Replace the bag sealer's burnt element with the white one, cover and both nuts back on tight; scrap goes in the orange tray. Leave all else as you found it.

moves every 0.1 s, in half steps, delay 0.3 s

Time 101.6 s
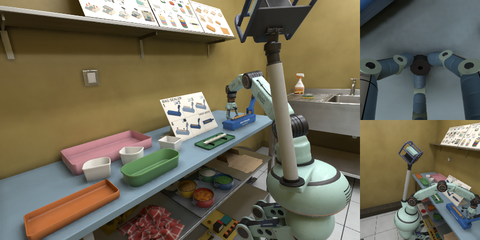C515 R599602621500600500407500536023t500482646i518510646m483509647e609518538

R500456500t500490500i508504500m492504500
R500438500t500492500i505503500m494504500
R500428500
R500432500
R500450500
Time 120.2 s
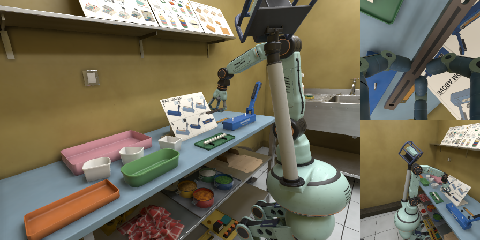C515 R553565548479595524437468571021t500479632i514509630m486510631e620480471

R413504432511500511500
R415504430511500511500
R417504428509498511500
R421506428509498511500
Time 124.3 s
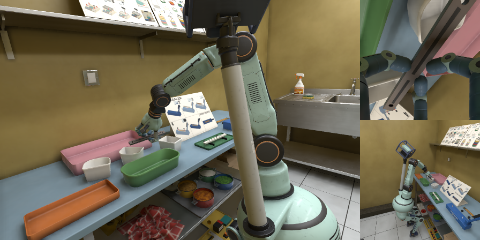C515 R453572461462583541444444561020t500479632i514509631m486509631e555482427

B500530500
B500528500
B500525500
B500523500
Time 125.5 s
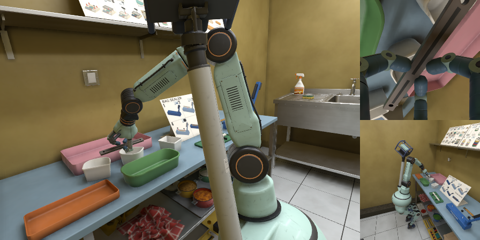C515 R430572439462583542444444561020t500479632i514509631m486509631e531482404

hold
R495498490498500498500
R486498477494500496500
R471498456489500491500
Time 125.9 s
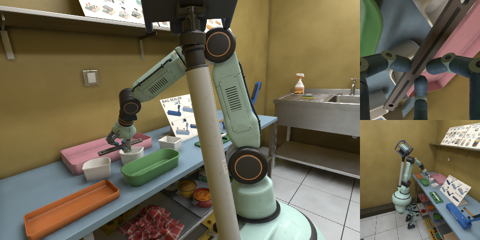C515 R429572439462583541444444561020t500479632i514509631m486509631e530482403

R458496435485500487500
R449496418481500483500
R444496410479498481500
R442496408477498480500
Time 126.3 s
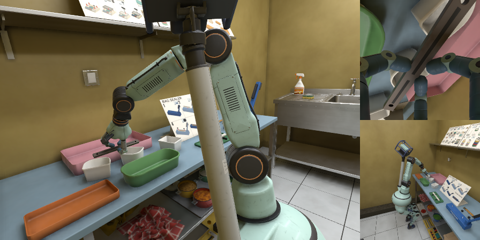C515 R425572432466587537442450564020t500479632i514509631m486509631e526483403

R442498408477498480500
R442502408477498478500
R446510414475500478500
R455528431475500480500
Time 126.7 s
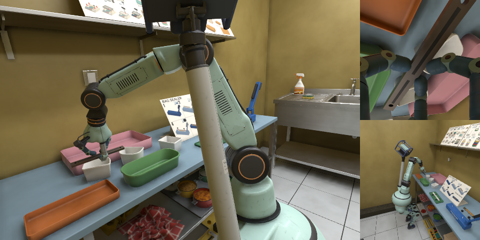C515 R413571412479595523436469570020t500479632i514509631m486509631e512487402

R467544452477498482500
R482544475485500487500
R493532491490500493500
R500516498494500498500
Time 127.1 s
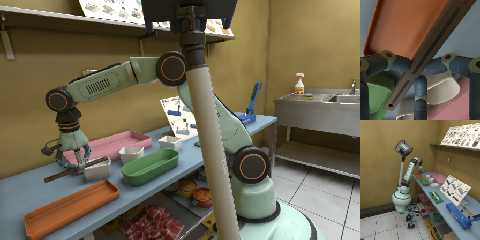C515 R403575395495600506432492573020t500479632i514509631m486509631e493497398

hold
R500500502
hold
hold
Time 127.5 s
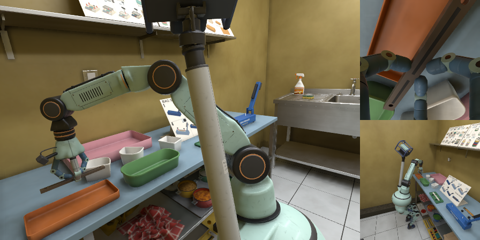C515 R402581392500600499432501573020t500479632i514509631m486509631e486502397

R500500500
hold
R498500500
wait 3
R498510494
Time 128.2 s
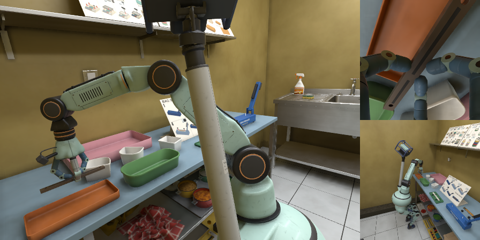C515 R402581392500600499432500573020t500479632i514509631m486509631e486503398

R497524486
R492544475500498500500
R490558469
R492564475500498500500
R497562488
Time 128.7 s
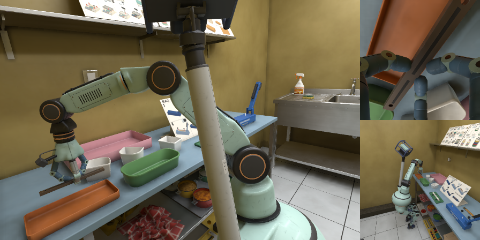C515 R401583391500600499432500573020t500479632i514509631m486509631e485503397

R500552496
R502546500
R500534500
R500522500
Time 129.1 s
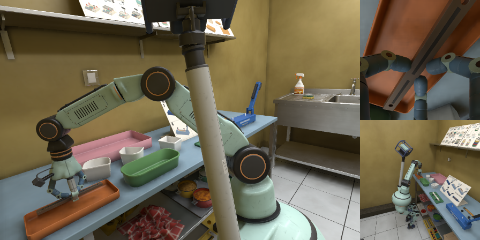C515 R399596386500600500431500572020t500479632i514509631m486509631e481507395

hold
hold
R500500500t500505498m502498498
hold
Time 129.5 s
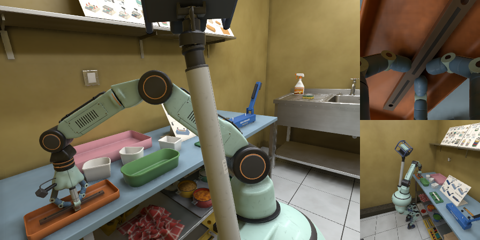C515 R400604386500600500431501572020t500479632i514509631m486509631e479509395

Rt500504499i498498499m501498499
R500502500t500501500i499499500m500499500
Rt500499500i501500500m499500500
Rt500496499i503501500m497501500
R500498500t500495500i505503500m495502501
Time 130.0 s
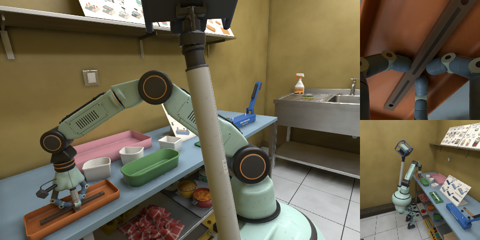C515 R400604386500600499431500572020t500479632i514510631m487510630e479509395

R500490500t500490501i512506501m488506502
R500478500t500494501i510505502m490505502
R500464500t500497500i507503501m493503501
R500452500502500500500
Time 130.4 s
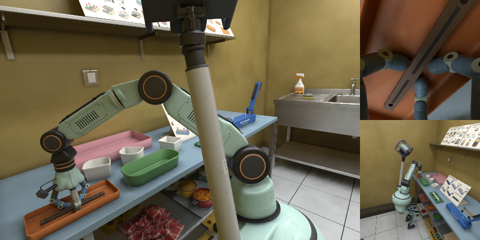C515 R400604386500600499431501572028t500475632i517511631m483511631e479509395

R504440504506500504500
R511434511511500511500
R528434532519502515500
R547442553523504520500
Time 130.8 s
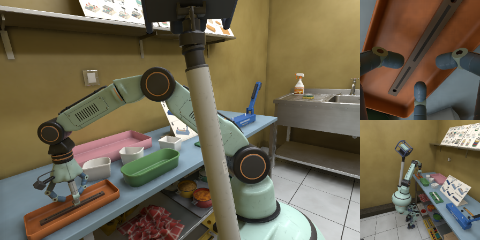C515 R400596386500600501431499572044t500470633i526515632m475515632e481507395

R558456568523502520500
R563468572521502517500
R563476574521502517500
R565476577521502517500
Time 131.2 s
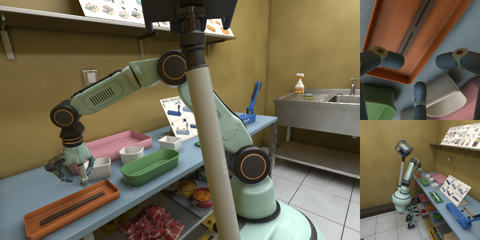C515 R407583395487598514433480572044t500470633i526515632m475515632e494496396

R567476577521502517500
R563478574521502517500
R556480566519502515500
R548482557515502513500
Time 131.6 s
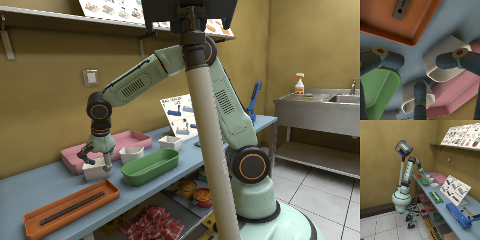C515 R420577412474592529438461568044t500470633i526515632m475515632e513487401

R535488540511502509500
R520494525508502505500
R507498511
R502500504
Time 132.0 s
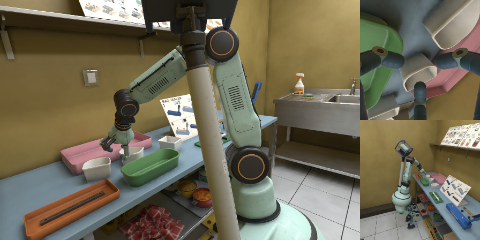C515 R432573426464584540444446563044t500470633i526515632m475515632e530482402

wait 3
B500499500
B500496500
B500493500
B500489500
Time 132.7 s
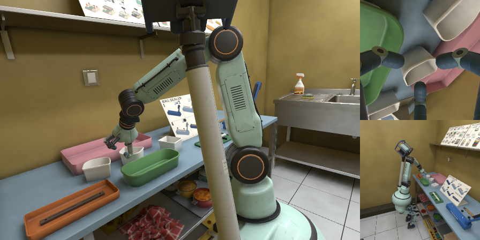C515 R433572428463583542446444562044t500470633i526515632m475515632e533481402

B500486500
B500484500
B500482500
B500479500
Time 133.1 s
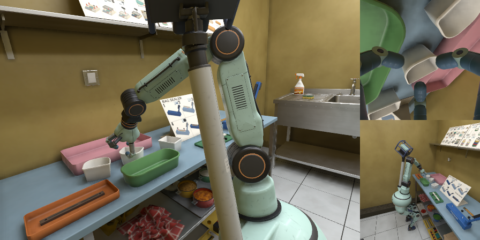C515 R435572430463583542445444562044t500470633i526515632m475515632e535481404

B501476500
B501473500
B500471499
R502498500 B500470499
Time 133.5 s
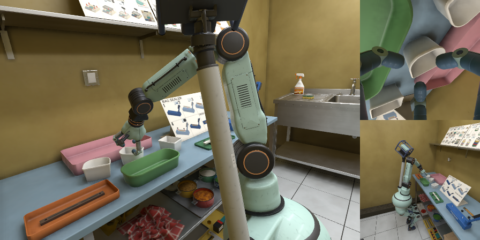C515 R441572435463583542445444562044t500470633i526515632m475515632e541481410

B500468500
B500466500
B500464500
R500500500 B501463500
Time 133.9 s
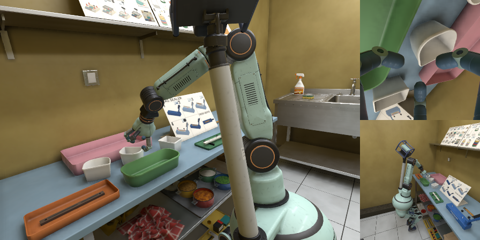C515 R450572444463583542446444562044t500470633i526515632m475515632e550481418

B501462500
B500462499
B500462499
B500460500
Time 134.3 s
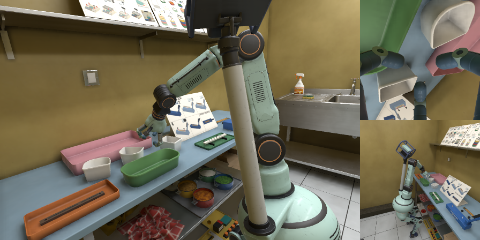C515 R461572455463583542446444562044t500470633i526515632m475515632e561481429

B500460500
B501461500
B501461500
B500462500
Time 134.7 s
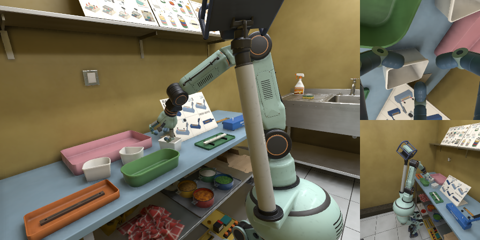C515 R473572467463583542446444562044t500470633i526515632m475515632e574481441

B500462499
B500463499
B500465500
B501466500
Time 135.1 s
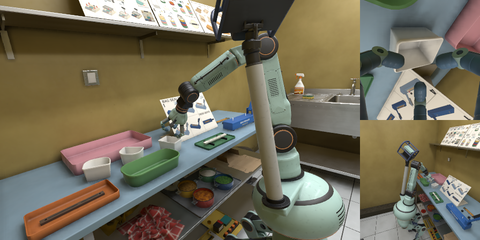C515 R485572479463583542446444563044t500470633i526515632m475515632e586481453

B501467500
B500469500
B500471500
B500474500
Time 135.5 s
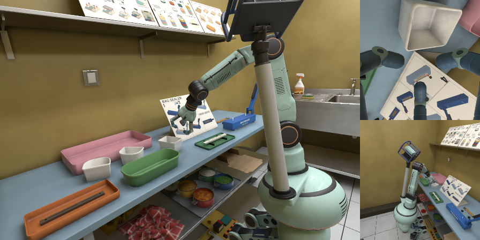C515 R497572489463583542446444563044t500470633i526515632m475515632e597481463

B500476500
B500479500
B500482500
B500485500
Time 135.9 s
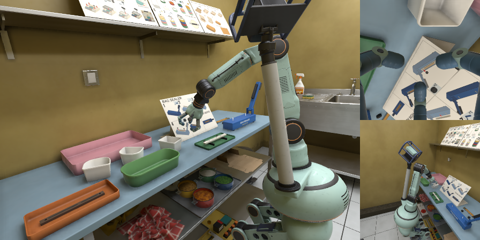C515 R506572498463583542446444563044t500470633i526515632m475515632e606481472

B500487499
B500489499
B500492500
B500496501
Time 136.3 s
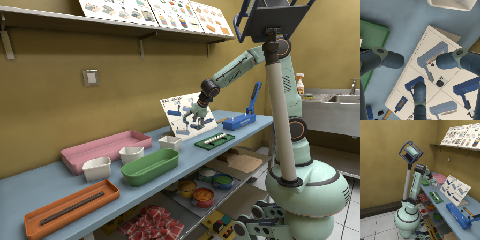C515 R512572504463583542446444563044t500470633i526515632m475515632e612481478

hold
hold
hold
hold
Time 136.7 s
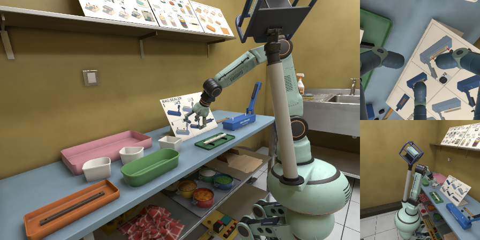C515 R515572506463583542446444563044t500470633i526515632m475515632e615481480

R512502505496500496500
R525502510491500491500
R547504517483500487500
R569508522475502480500
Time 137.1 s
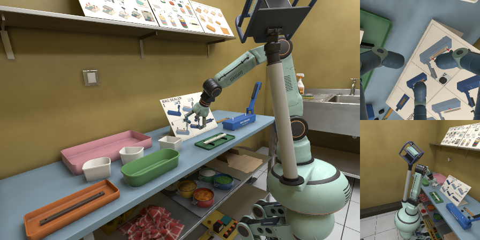C515 R515572506463583542446444563044t500470633i526515632m475515632e615481480

R584514527470502472500
R588522530464502468500
R572538527462502468500
R549552519464500472500
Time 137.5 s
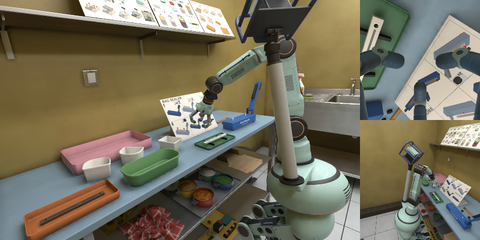C515 R525574509472590532441457569044t500470633i526515632m475515632e620481479

R527548512473500478500
R510532505487500485500
R504518500495500492500
hold
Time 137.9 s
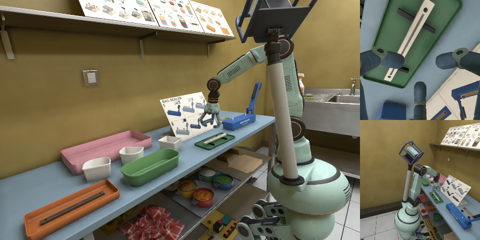C515 R541582514493600506436491576044t500470633i526515632m475515632e616481480

hold
hold
Rt500513501i493495503m507495503
hold
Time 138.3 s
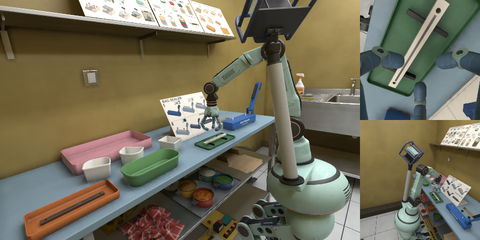C515 R543586514500600500435500576044t500470633i526515632m475515632e611482482

Rt500510501i493495503m507496503
Rt500503501i494496503m506497503
Ri496498503m503499503
Rt500500502i499500504m500500504
Ri502502504m498501504
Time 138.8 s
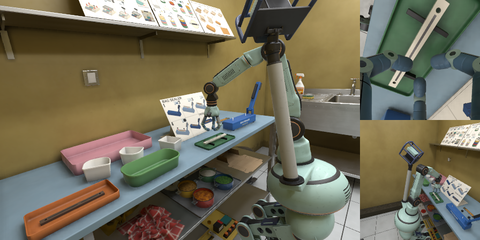C515 R542586514500600500435500576026t500482634i520511635m481511635e611482482

Rt500499502i504502504m497502504
Rt500499502i504502504m496502504
Ri504502504m496502504
Rt500499502i504503504m496502504
Rt500497504i503502503
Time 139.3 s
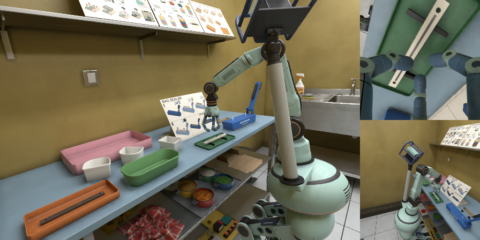C515 R542586514500600500435500576027t500482636i520511642m480511642e611482482

R500502500t500492507
R500510498t500491507
R502520498
R502534496
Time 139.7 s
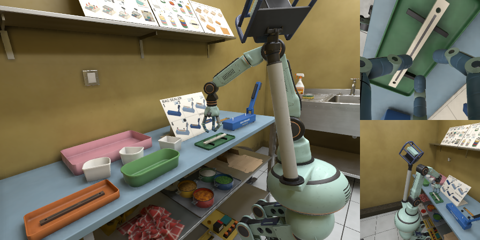C515 R542586514500600500435500576036t500479641i525514646m476514646e611482482

R502546494
R500542496
R500532500
R500524500
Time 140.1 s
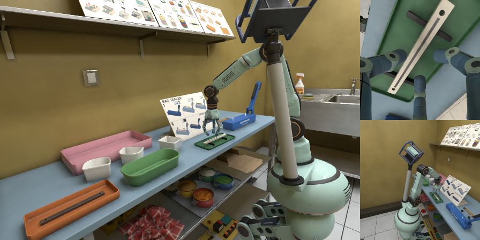C515 R543592514500600500435500576041t500471646i525514647m476514647e609483483

R502518500
hold
R500502500
hold
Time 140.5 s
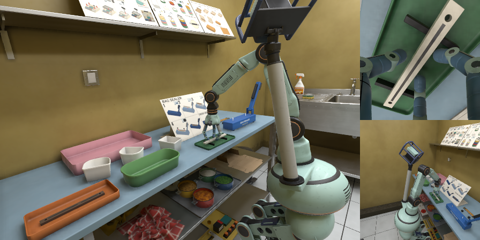C515 R543599513500600500435500576041t500471646i525514647m476514647e606484485

hold
Rt500508500
Rt500513501
Rt500514501
Rt500510500
Rt500510498
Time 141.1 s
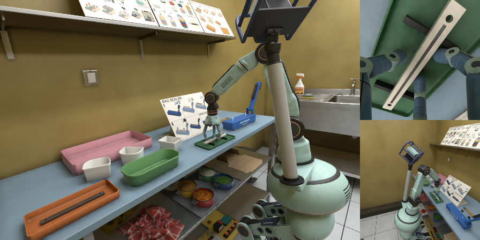C515 R543599513500600500435500576040t500473647i525514647m476514647e605484485

Rt500513496i500498499
Rt500515494i499496499m499498500
Rt500516493i499493498m499495499
Rt500515492i499490498m499492499
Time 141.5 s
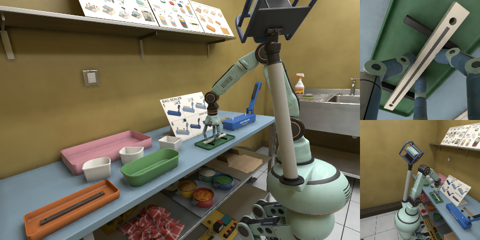C515 R543599513500600500435500576033t500485648i525516647m476515647e605484485

Rt500513491i498486497m499488498
hold
hold
R500492500
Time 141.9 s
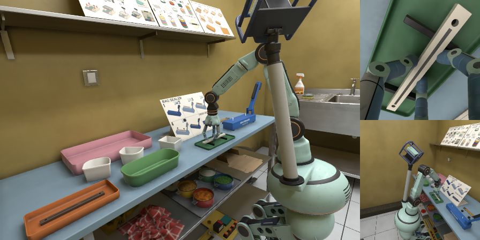C515 R543599513500600500435500576032t500489647i525518647m475518647e605484485

R500482500
R500466500
R502452502
R512438507
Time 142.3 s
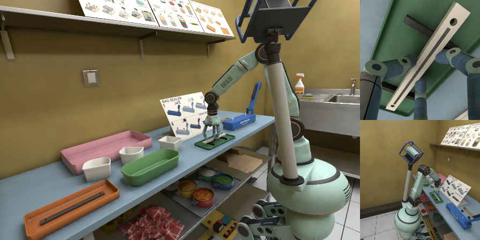C515 R543599513500600500435500576032t500487647i525516646m475516646e606484485

R521434515
R533446524
R536468526
R531486522
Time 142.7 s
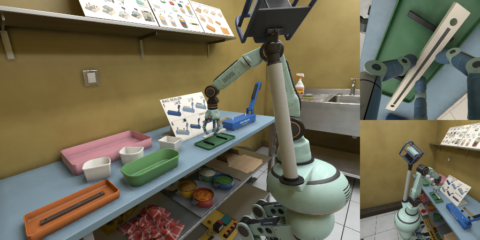C515 R544589514500600500435500576032t500487647i525515646m475516646e611482482

R521496513
hold
R502500502
hold
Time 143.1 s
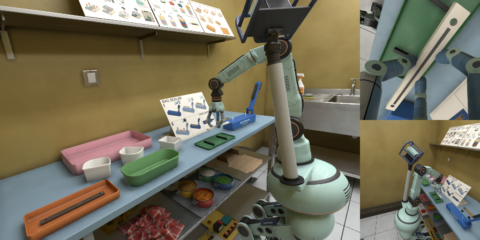C515 R551581519500600500435500576032t500487647i525515646m475516646e618481479

hold
R500488502
R504474504
R513460519
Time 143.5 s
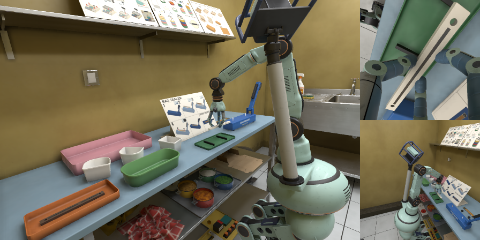C515 R552581520500600500435500576032t500487647i525515646m475516646e618481479

R524452538502500502500
R538460563504500502500
R551474579506500502500
R557488588506500502500
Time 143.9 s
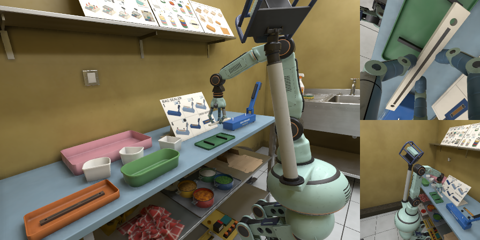C515 R554574523500600500435500576032t500487647i525515646m475516646e620480478

R561496586504500502500
R569498580504500502500
R576498573
R584498565
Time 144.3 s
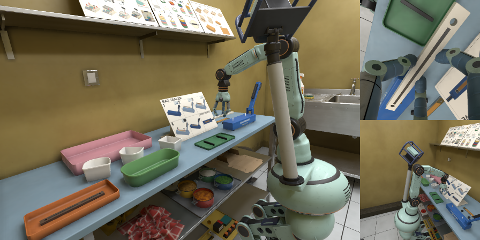C515 R565569540497600503435496576032t500487647i525515646m475516646e620480475

R591500558
R595500546
R602500538500500496500
R604500531498500494500
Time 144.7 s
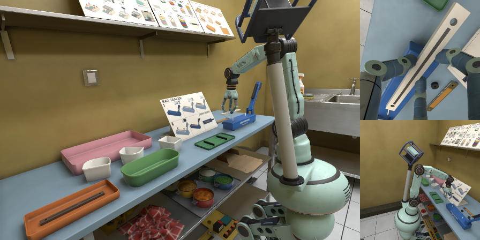C515 R581569555495600504435494576032t500487647i525515646m475516646e618480477

R603500526496500494500
R595502522496500494500
R581502519496500494500
R555500511
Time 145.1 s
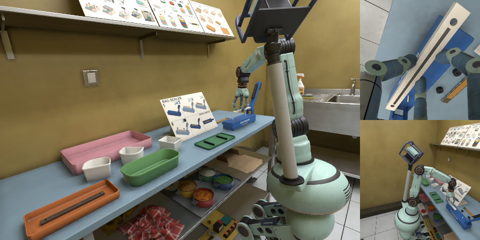C515 R603568562497600502435496576032t500487647i525515646m475516646e616481479

R534500508
R516500503
hold
hold
